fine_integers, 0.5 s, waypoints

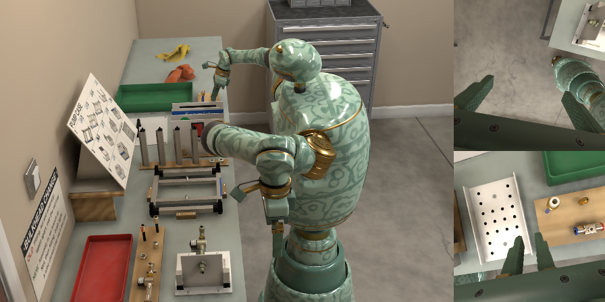R 340 -763 95, 35 2 -94, 2 -100 -1, 18. L 228 578 386, 0 0 -100, 0 -100 0, 110. Base. Camera 361 1513 1187, -3 -85 -52, -100 5 -3
33983,-76341,9488,-30814,-351,-5490,1844,22812,57840,38553,31409,-3,-69,11000,0,0,0

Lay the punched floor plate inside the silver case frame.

36349,-75388,2157,-30939,-352,-5472,1844,22828,57855,38585,31412,-1,-66,11000,1,9,3
